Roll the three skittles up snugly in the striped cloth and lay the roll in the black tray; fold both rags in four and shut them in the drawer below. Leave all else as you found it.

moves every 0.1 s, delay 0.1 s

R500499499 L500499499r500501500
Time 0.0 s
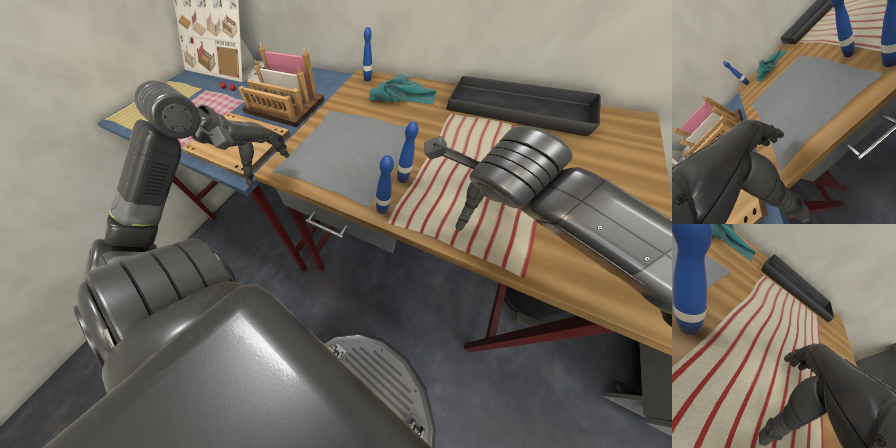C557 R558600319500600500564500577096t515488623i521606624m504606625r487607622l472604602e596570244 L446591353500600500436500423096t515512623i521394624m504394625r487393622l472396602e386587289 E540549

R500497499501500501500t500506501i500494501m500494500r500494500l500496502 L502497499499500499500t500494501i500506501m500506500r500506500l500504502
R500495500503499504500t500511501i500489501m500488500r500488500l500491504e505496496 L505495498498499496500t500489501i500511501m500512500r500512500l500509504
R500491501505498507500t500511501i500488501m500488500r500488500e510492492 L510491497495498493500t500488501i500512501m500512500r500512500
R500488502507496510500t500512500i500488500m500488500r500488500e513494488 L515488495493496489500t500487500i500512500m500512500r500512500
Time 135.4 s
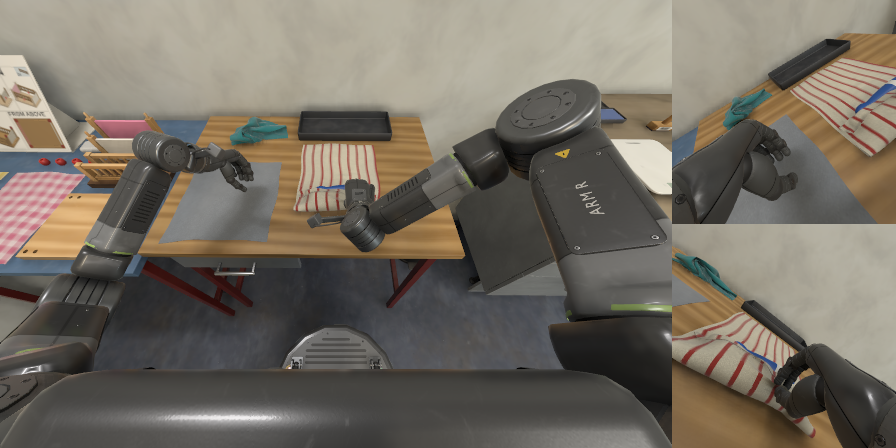C557 R510629353502590544503456590000t516541622i523554624m506556623r490543556l478542551e568546313 L434619362526597496483500402026t515474625i521433625m504433625r487432622l473430609e390599271 E500554

Rt501507497i499495498m500497499
hold
hold
hold
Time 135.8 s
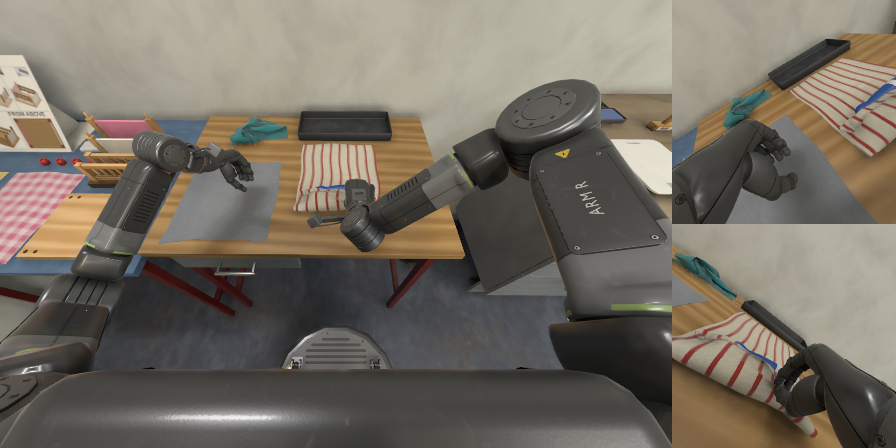C557 R510629353502590544503456590000t516541622i523554624m506554623r490543556l478542551e568546313 L434619362526597496483500402026t515474625i521433625m504433625r487432622l473430609e390599271 E500554

hold
R501498501499500500500
R501497502
R501496505498500500500
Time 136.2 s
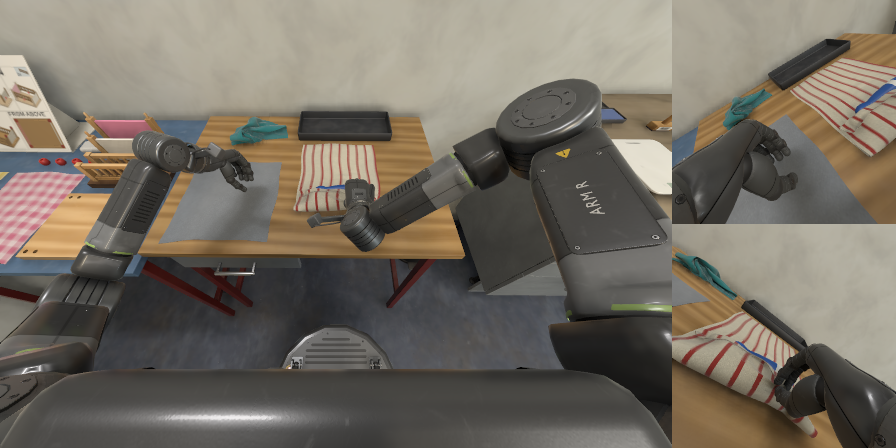C557 R510629353502590543503457590000t516541622i523554624m506554623r490543556l478542551e568546313 L434619362526597496483500402026t515474625i521433625m504433625r487432622l473430609e390599271 E500554

R500495506497500500500
R500494508496500500500
R500495508496500501500
R501497509495500501500
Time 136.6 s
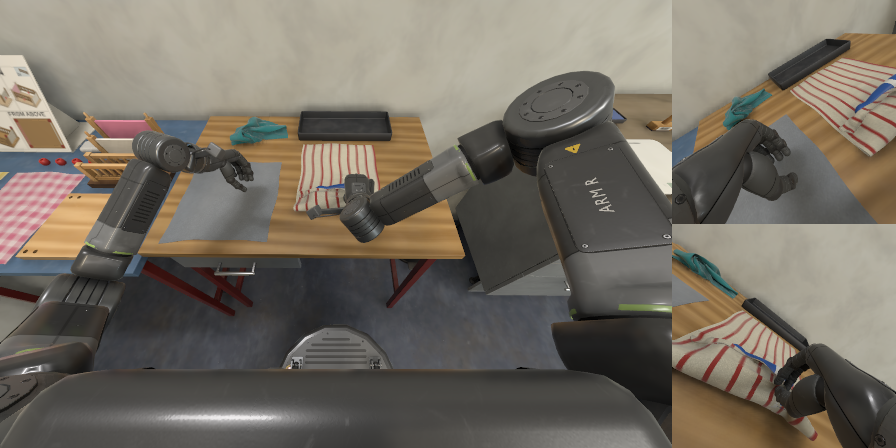C557 R509627356502592539503461592000t516541622i523554624m506554623r490543556l478542551e569544313 L434619362526597496483500402026t515474625i521433625m504433625r487432622l473430609e390599271 E500554

R501498509495500500500
R501498509495500500500
R501498509495500500500
R501499509495500500500
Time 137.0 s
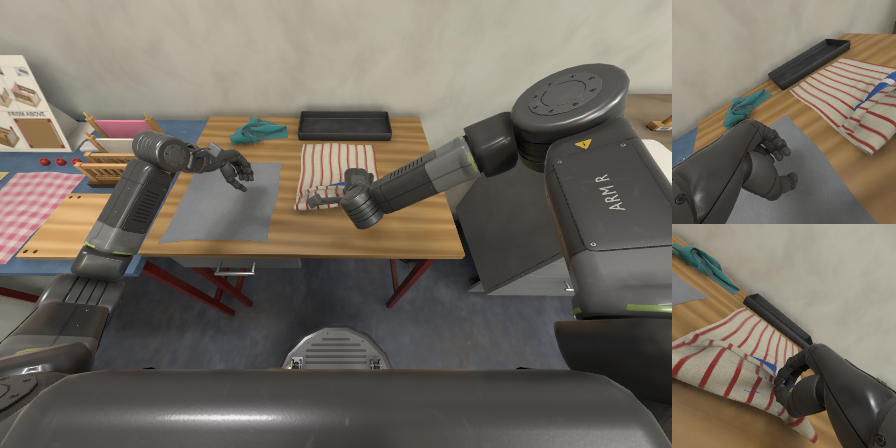C557 R509627359501594533503467594000t516541622i523554624m506554623r490543556l478542551e570542312 L434619362526597496483500402026t515474625i521433625m504433625r487432622l473430609e389599271 E500554

R501499509495500500500
R501499508495500501500
R501498507496500501500
R501498506497500500500
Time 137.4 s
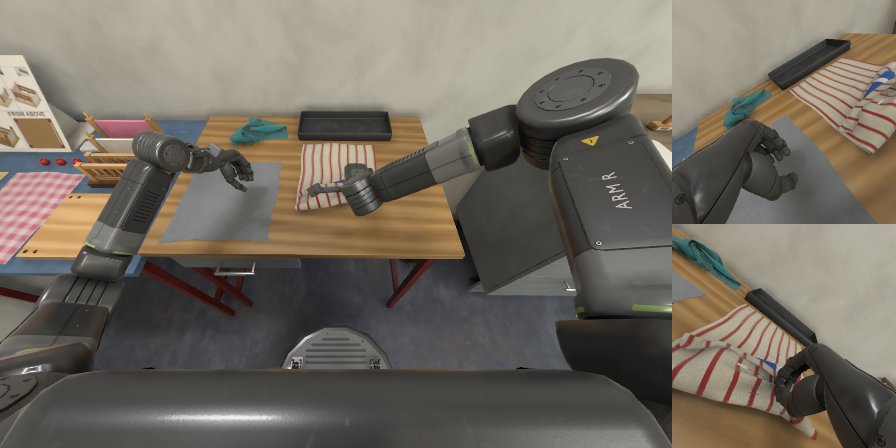C557 R509627362501596527504473596000t516541622i523554624m506554623r490543556l478542551e570540312 L434619362526597496483500402026t515474625i521433625m504433625r487432622l473430609e390599271 E500554

R501498503498500500500
R501499501
hold
hold
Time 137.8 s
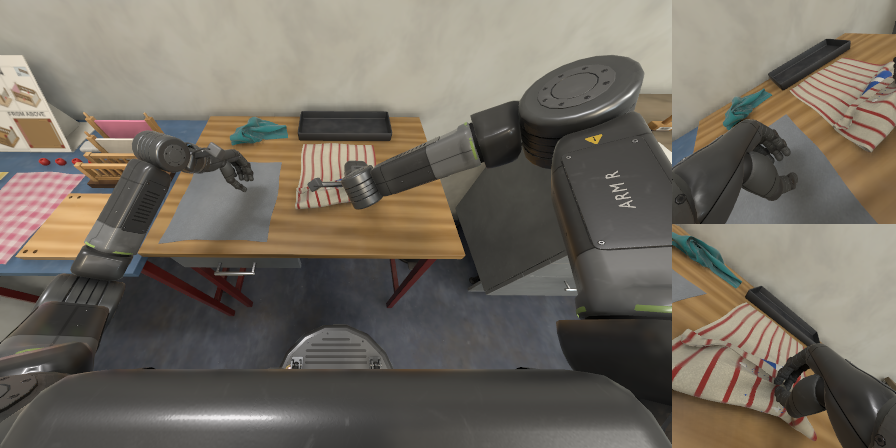C557 R510627364501597524504476597000t516541622i523554624m506554623r490543556l478542551e570539312 L434619362526597496483500402026t515474625i521433625m504433625r487432622l473430609e390599271 E500554

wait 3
Rt500505498i499497499m500499500r500500501
Rt500496501i500504501m500506502r500499502l501498502
Rt499487502i501512501m500513502r500498505l500499504
Rt499483502i501515501m500514502r500498508l501498505
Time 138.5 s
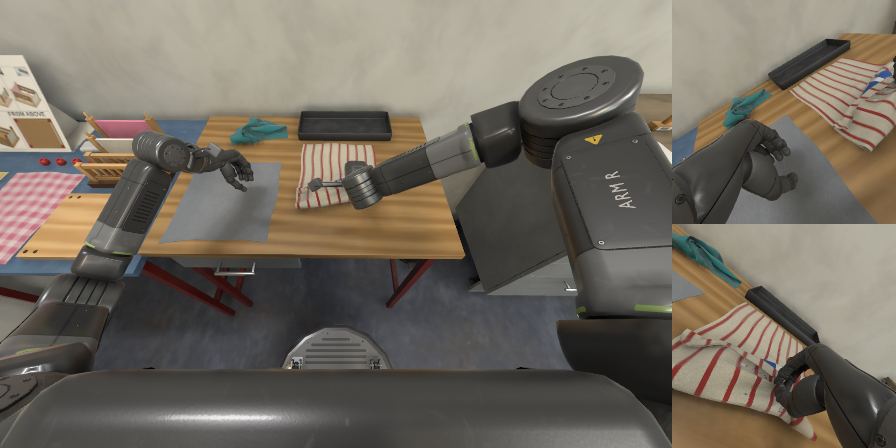C557 R510627364501597524504476597000t516541622i523555624m506555623r490543557l478541551e570540312 L434619362526597496483500402026t515474625i521433625m504433625r487432622l473430609e389599271 E500554

hold
Ri500505500r500499505l500500502
Rr500500502l500500502
Rr500500502
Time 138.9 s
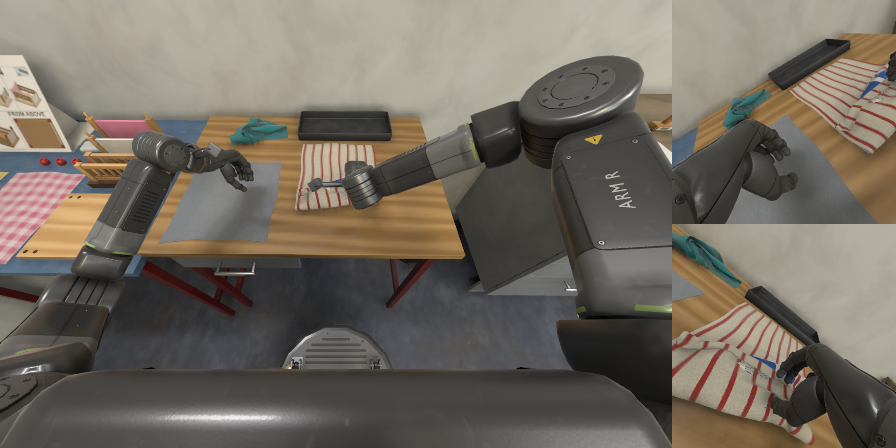C557 R510627364501597524504476597029t515525624i524569625m506569625r490541565l478539557e570540312 L434619362526597496483500402026t515474625i521433625m504433625r487432622l473430609e389599271 E500554

Rr500500501l501499502
Rl501500502
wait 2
Lt500501500i500498501
Lt499509501i501488502m500494501r500505497l500501500
Lt499522502i502477502m500481502r501521484l503514495
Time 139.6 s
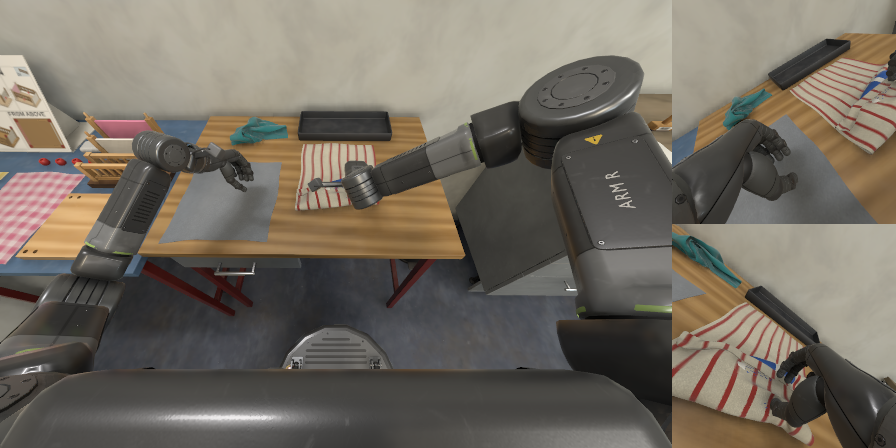C557 R510627364501597524504476597030t515524624i524569625m506569625r490540566l479539560e570540312 L434619362526597496483500402028t515474625i521431626m504433625r487432622l473430609e389599271 E500554

Lt500530500i503468499m501474502r502526467l506528480
Lt501529497m502473500r503520453l506528462
Li501485496m502478497l502516461
Li500494498l501504475
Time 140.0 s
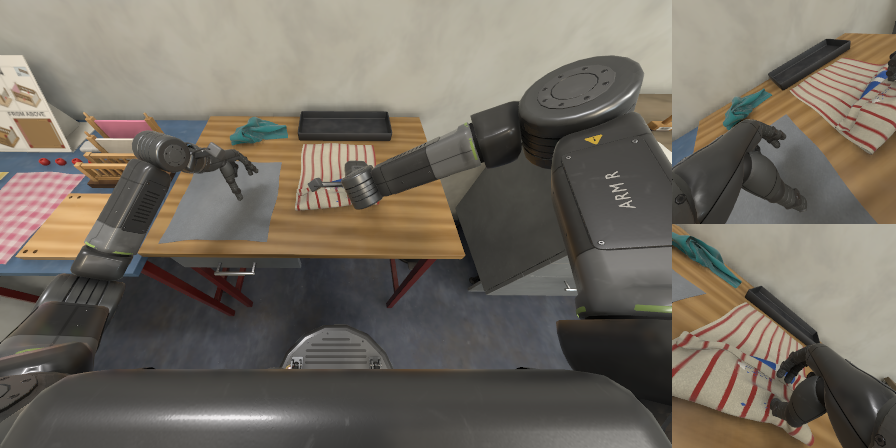C557 R510627364501597524504476597030t515524624i524569625m506569625r490540566l479539560e570540312 L434619362526597496483500402091t515507625i524399626m505403627r490461578l478461579e389599271 E500554

Ll500499488
Lr500499496l500499494
R501497499t500498500i500502500m500502500 L502499499t500495501i500505500m500507500
R501495500499499500500 L505498500t500489501i500512500m500513500
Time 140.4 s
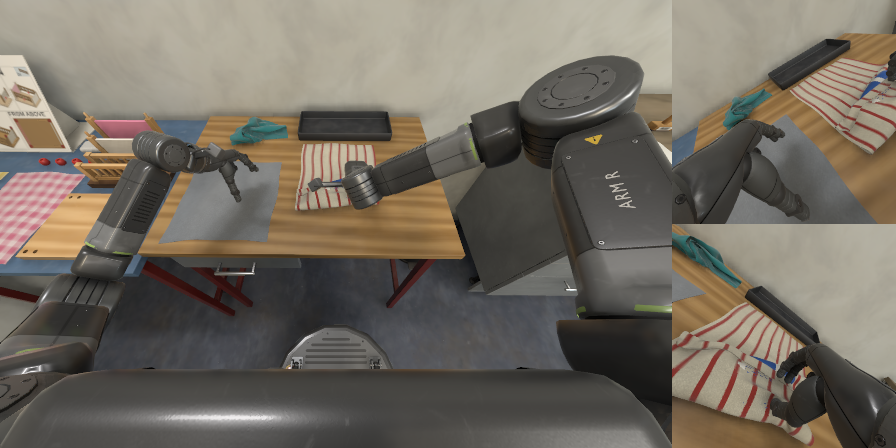C557 R510627364501597524504476597030t515524624i524569625m506569625r490540566l479539560e570540312 L434619362526597496483500402096t515512623i523396625m506394625r490460568l478461560e389599271 E500554

R502491501498499501500 L510498500499499501500t499487501i500511500m500513500
R503488502496499501500 L514498501499498502500t499487500m500513500
R504487502495499502500 L518499501499497502500t500488500i500507499m500513500
R505486502495498502500 L519498501499497502500t500488500i500512500m500512500
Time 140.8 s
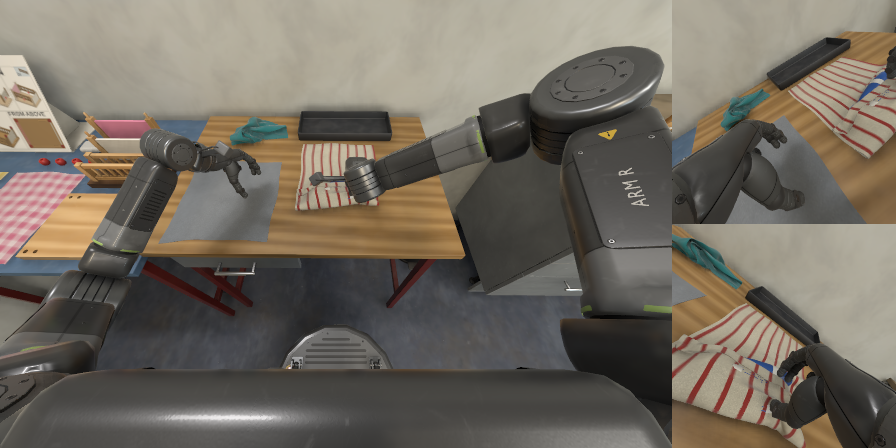C557 R510624364500598521503479598034t515522624i524571625m506571625r490540566l479539560e572537312 L437619362524597495484499401072t515496624i523408625m506411625r490460566l478461559e391599273 E500554

R506487502495498502500 L520498501499497502500t500487500i500512500m500512500
R507490502495498502500 L520498501499498502500t500489500i500512500m500511500
R508492503495499502500e514499496 L521499501499498502500t500491500i500510500m500504500
R509494503495499503500e516503496 L521499502499497502500t500498500i500505500m500504500
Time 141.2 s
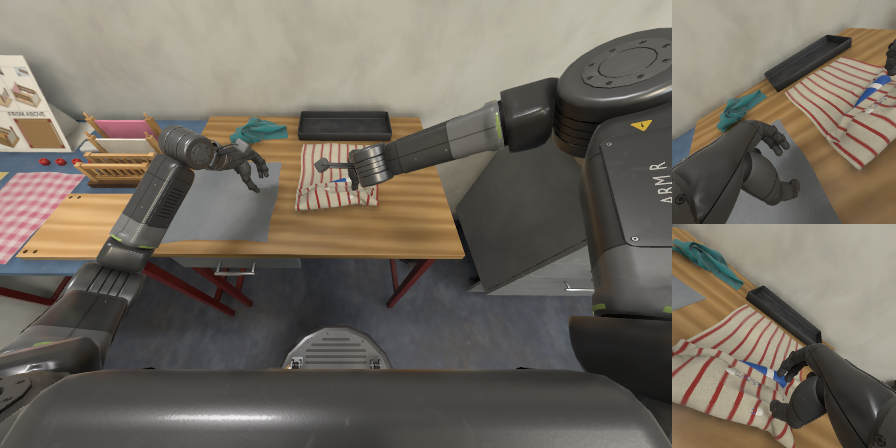C557 R512620365497599514501486599034t515522624i524571625m506571625r490540566l479539560e575533310 L445619363522597494488497401042t515482624i523424625m506426625r490460566l478461559e395600276 E500554

R510495503495499503500e516505496 L521499502499497503500t500498500i500503500
R511495503495500503500 L520498502499497503500m500502500r500500499
R512497502494500502500 L520498501499497502500t501493498i500504499m500503499r500500498l501500499
R512497503494500502500 L520499501499497502500t500499500i500501500m500500501r499500500l501500500
